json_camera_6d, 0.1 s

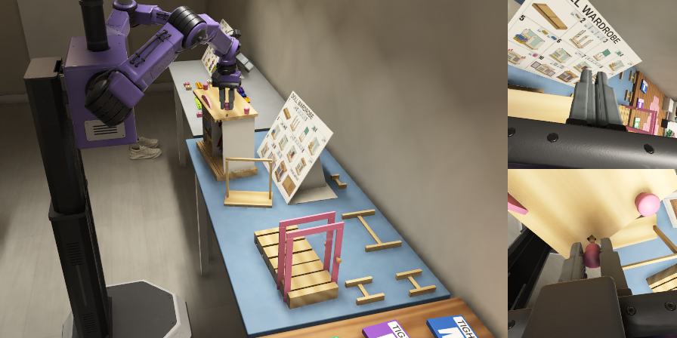R -95 -228 1760, -1 88 48, 99 9 -14, 20. L -19 -386 1878, 73 68 1, 27 -28 -92, 4. Base. Camera 962, 1 -87 -49
{"right": {"position": [-0.095, -0.228, 1.760], "rotation": [0.170, -0.475, 0.864, 0.985, 0.090, -0.145], "gripper": 0.020}, "left": {"position": [-0.019, -0.386, 1.878], "rotation": [0.628, -0.675, 0.386, 0.271, -0.275, -0.922], "gripper": 0.004}, "base": [0.000, 0.000, 0.000]}

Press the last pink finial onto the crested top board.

{"right": {"position": [-0.096, -0.217, 1.767], "rotation": [0.170, -0.476, 0.863, 0.985, 0.097, -0.141], "gripper": 0.000}, "left": {"position": [-0.020, -0.386, 1.878], "rotation": [0.628, -0.675, 0.386, 0.272, -0.275, -0.922], "gripper": 0.007}, "base": [0.000, 0.000, 0.000]}
